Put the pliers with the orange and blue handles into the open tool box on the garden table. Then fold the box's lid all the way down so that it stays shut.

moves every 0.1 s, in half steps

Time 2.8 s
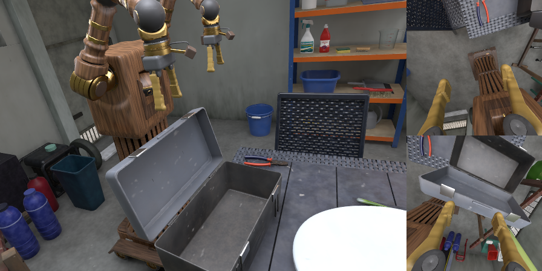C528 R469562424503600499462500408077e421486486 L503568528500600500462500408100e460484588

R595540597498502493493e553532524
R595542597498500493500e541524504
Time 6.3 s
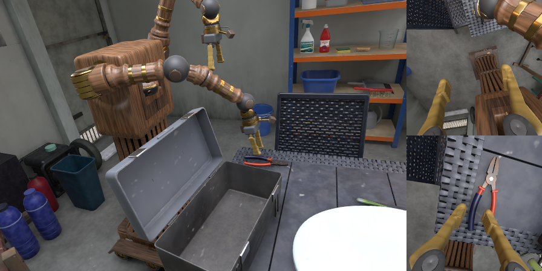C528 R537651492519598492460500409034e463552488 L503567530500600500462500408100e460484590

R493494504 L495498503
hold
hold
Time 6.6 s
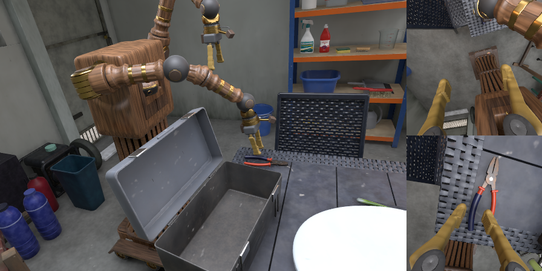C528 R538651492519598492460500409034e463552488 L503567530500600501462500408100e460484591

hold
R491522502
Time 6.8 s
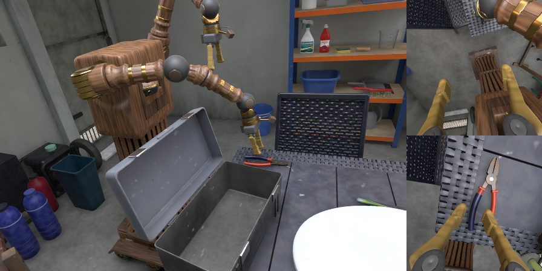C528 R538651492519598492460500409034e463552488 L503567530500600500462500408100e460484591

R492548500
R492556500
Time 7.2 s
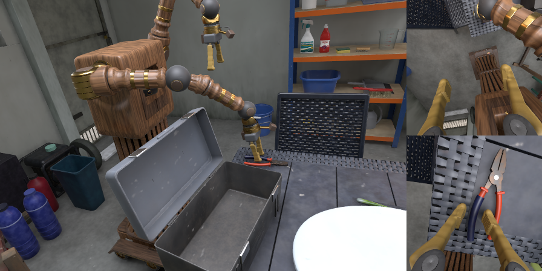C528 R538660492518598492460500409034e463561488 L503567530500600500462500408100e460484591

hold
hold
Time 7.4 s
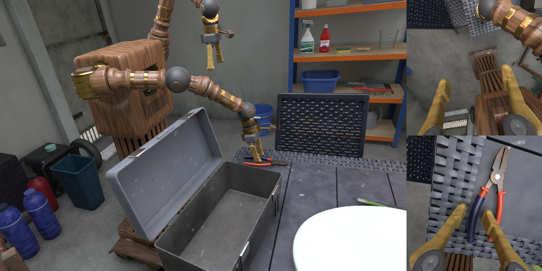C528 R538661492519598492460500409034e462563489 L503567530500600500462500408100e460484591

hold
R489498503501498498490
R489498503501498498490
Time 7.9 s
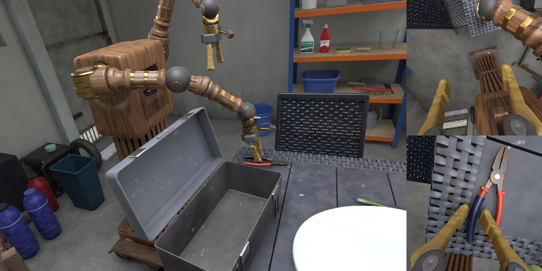C528 R538661491519598492460500408024e462562488 L503567530500600500462500408100e460484591

hold
hold
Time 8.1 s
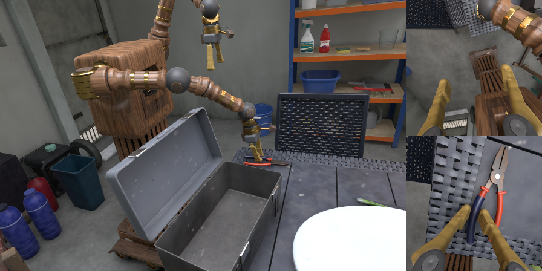C528 R538661492518598492460500408016e462563489 L503567530500600500462500408100e460484591

hold
hold
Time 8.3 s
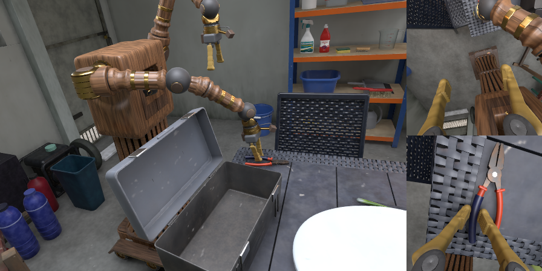C528 R538661492518598492460500408016e462563489 L503567530500600500462500408100e460484591

R487492502
R489470501
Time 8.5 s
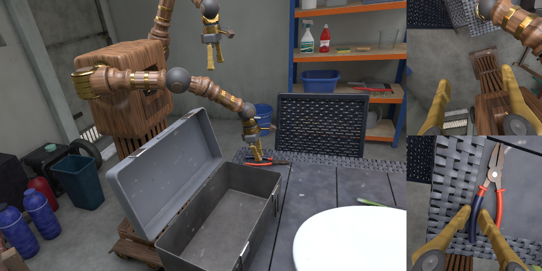C528 R538661492518598492460500408016e462563489 L503567530500600500462500408100e460484591

R489444501501502498500
R491412495501516498500
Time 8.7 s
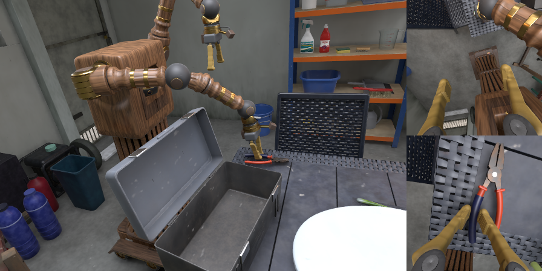C528 R538657491519598492459500409016e463559488 L503567530500600501462500408100e460484591

R487394494502530499500
R486388490502540499500
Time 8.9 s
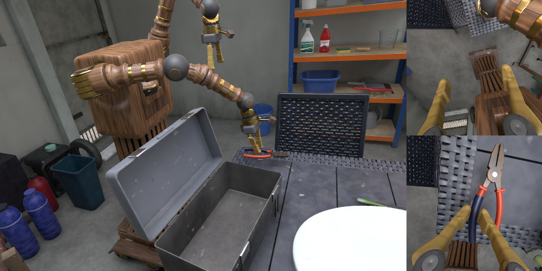C528 R537648490518598491451501413016e462551488 L503567530500600501462500408100e460484591

R486386485504544499500
R485390475504546499500
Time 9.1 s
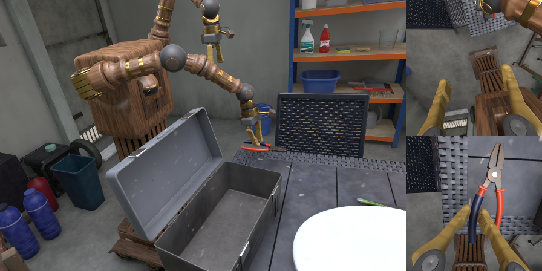C528 R537639489517598490440502420016e461543488 L503567530500600501462500408100e460484591

R482394463504546499500
R477408443504546499500e490472462
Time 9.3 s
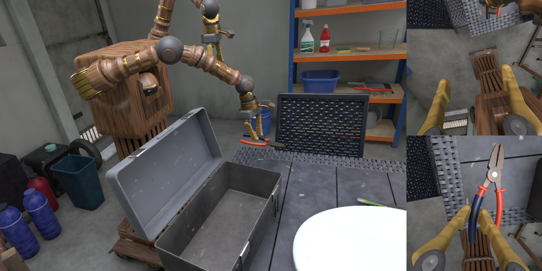C528 R536631486516598489430504429016e460536487 L503567530500600501462500408100e460484591

R471424427504546499500
R470444412504546499500
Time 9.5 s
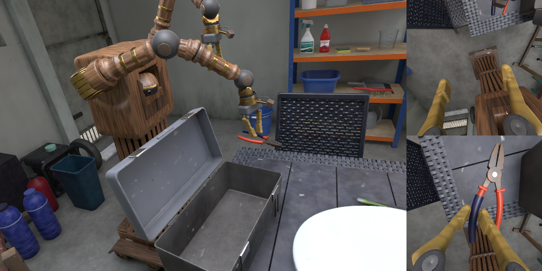C528 R534625479515598489421505439016e458531484 L503567530500600500462500408100e460484591

R468460403504548499500
R467476399504546499500
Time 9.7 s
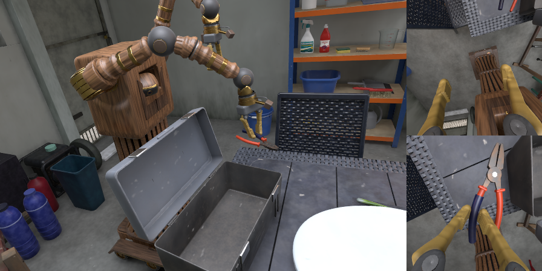C528 R532622471513598488413506451016e456527480 L503567530500600500462500408100e460484591

R466486396504546499500
R465492394504546499500
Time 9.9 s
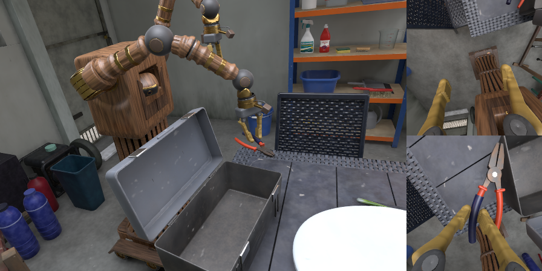C528 R529621462512599488407507463016e455526476 L503567530500600500462500408100e460484591

R465494394504546499500
R462496395502546499500
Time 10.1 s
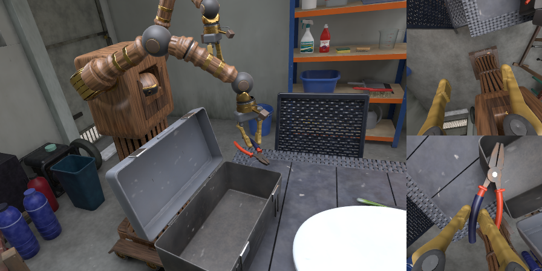C528 R527621453510599488403507476016e454525472 L503567530500600500462500408100e460484591

R460496396502546499500
R455496397504546499500
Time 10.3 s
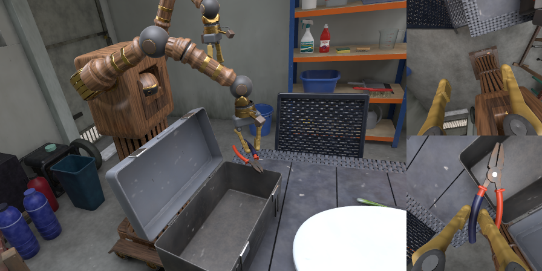C528 R524621444509599488401508489016e452525468 L503567530500600500462500408100e460484591

R452496400504546499500
R448496401504546501500
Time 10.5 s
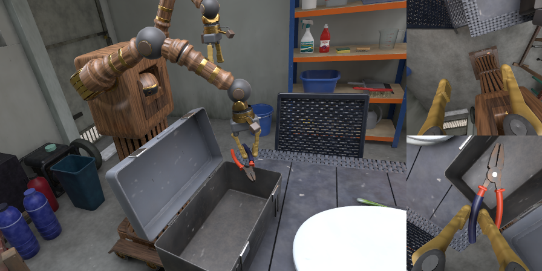C528 R521621438508599489400508499016e451525463 L503567530500600500462500408100e460484591

R443498404502546501500e493544440
R440498407502546501500e490542441
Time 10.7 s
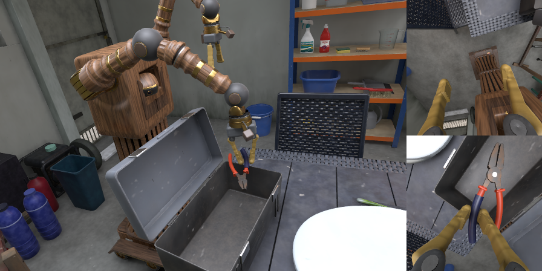C528 R516621428506599489402508516016e449525459 L503567530500600500462500408100e460484591

R435500408504548499500e489542445
R434504412504546499500e490544449
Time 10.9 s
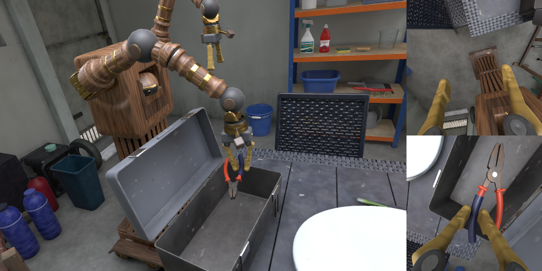C528 R511622420505599490405508530016e446525454 L503567530500600500462500408100e460484591

R436510419504544499500
R448520437502538501500
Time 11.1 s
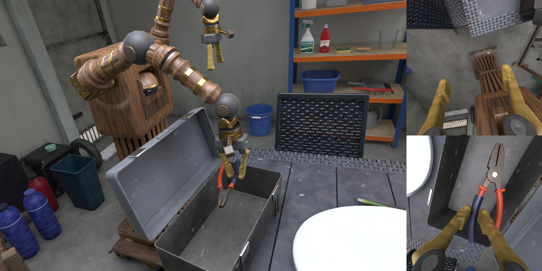C528 R508622414504599490408507539016e444525450 L503567530500600500462500408100e460484591

R461526455502530501500
R477520479500518500500
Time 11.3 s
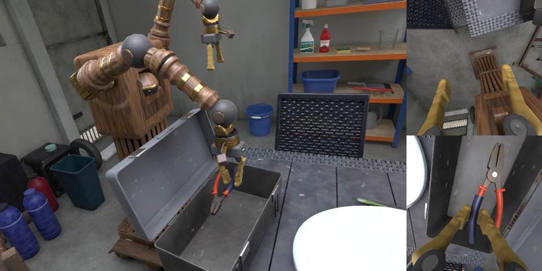C528 R504625409503600491413507549016e443527448 L503567530500600501462500408100e460484591

R486510492
hold
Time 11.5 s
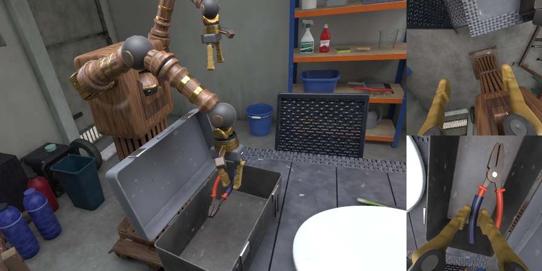C528 R503626408503600491414507551016e443528447 L503567530500600501462500408100e460484591

hold
hold
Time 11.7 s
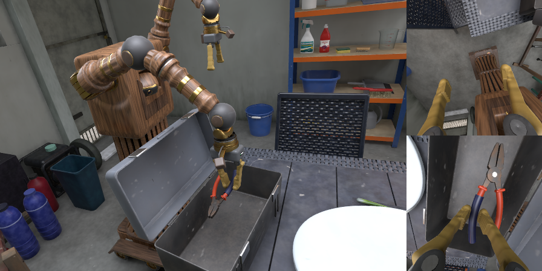C528 R503626408503600491414507551016e443528447 L503567530500600501462500408100e460484591

hold
R495496503500500500500
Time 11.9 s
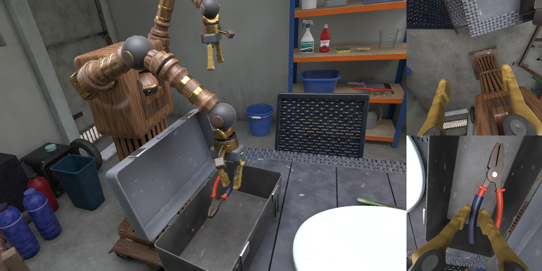C528 R503627408503600491414507551016e443528447 L503567530500600501462500408100e460484591

R495514503500498500500
R498546501500494500500
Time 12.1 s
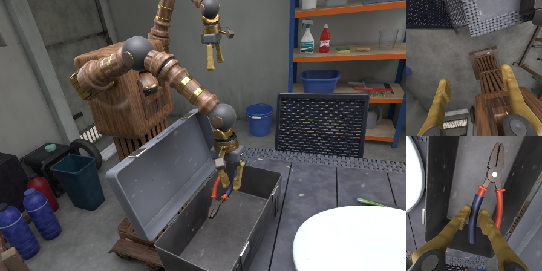C528 R503628408503600491414507551016e443529447 L503567530500600500462500408100e460484591

R498580501500490500500
R498604501498490499500
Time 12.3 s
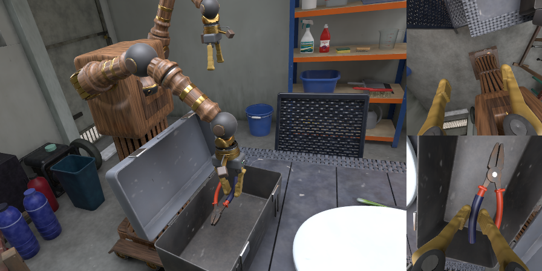C528 R504635408503600491412506548016e445533446 L503567530500600500462500408100e460484591

R498608501
R495600503498496499500
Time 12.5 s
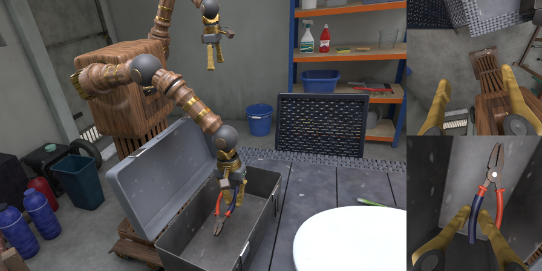C528 R504645408503600491412507546016e447540445 L503567530500600500462500408100e460484591

R494580505
R493558504
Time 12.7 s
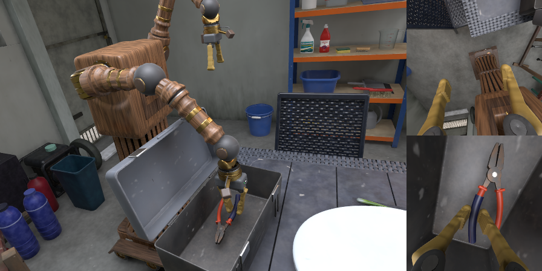C528 R504652408503600491411507546016e448547445 L503567530500600500462500408100e460484591

R493534504
R493516504
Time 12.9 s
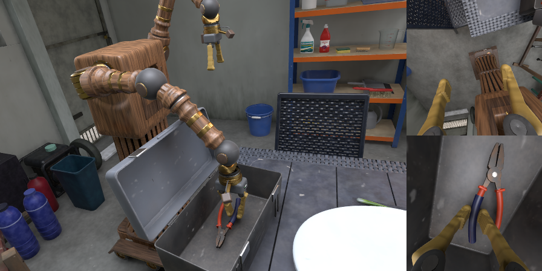C528 R504655408503600491411507546016e448551445 L503567530500600500462500408100e460484591

hold
hold
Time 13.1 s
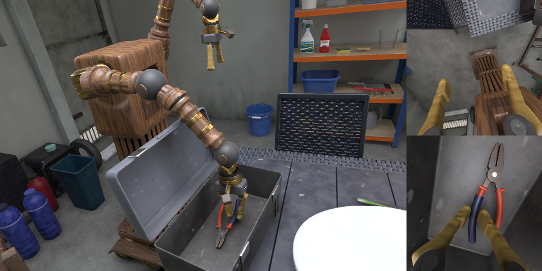C528 R504656408503600491411507546016e448552445 L503567530500600500462500408100e460484591

R493494504500500500500
hold
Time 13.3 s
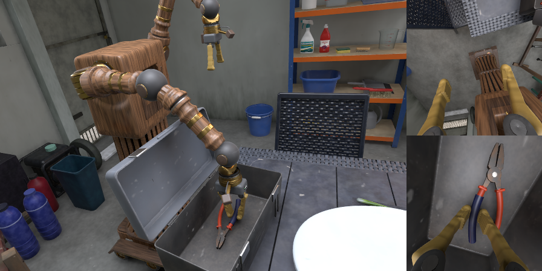C528 R504656408503600491411507546016e448552445 L503567530500600500462500408100e460484591

R493494504500500500515
hold
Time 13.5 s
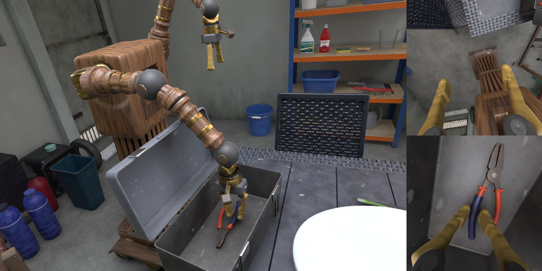C528 R504656408503600491411507546026e448552445 L503567530500600500462500408100e460484591

hold
hold
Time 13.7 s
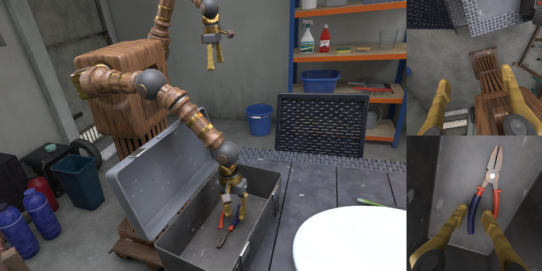C528 R504656408503600491411507546031e448551445 L503567530500600500462500408100e460484591

R493492502501500498500
R494466500503498490500
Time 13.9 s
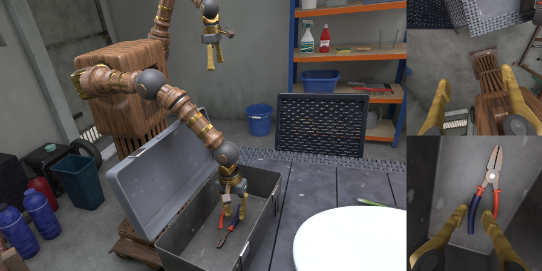C528 R504656408503600491411507546031e448551445 L503567530500600501462500408100e460484591

R494432500506494479504
R488394497509492469500
